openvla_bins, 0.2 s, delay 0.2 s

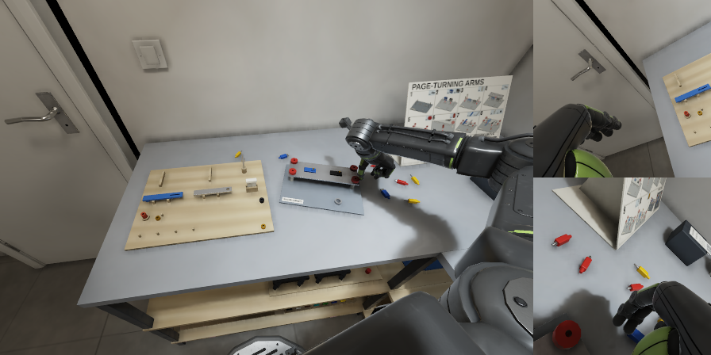R 340 -5 718, 0 70 72, 96 -21 20, 34, tips 18 25 124, 24 74 125, 6 74 125, -10 41 66, -21 39 60. L -390 36 238, 0 70 72, 39 66 -64, 96, tips 15 12 123, 21 -106 124, 4 -106 125, -13 -107 122, -28 -104 102. Base. Head -23 46. Camera 571, 0 -70 -72

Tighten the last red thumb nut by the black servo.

120 129 127 128 128 128 103 127 125 128 128 128 128 128 128 128 128 128 128 128 128 128 128 128 128 128 128 128 255 128 128 128 128 128 128 128 128 128 128 128 128 128 128 128 128 128 128 128 128
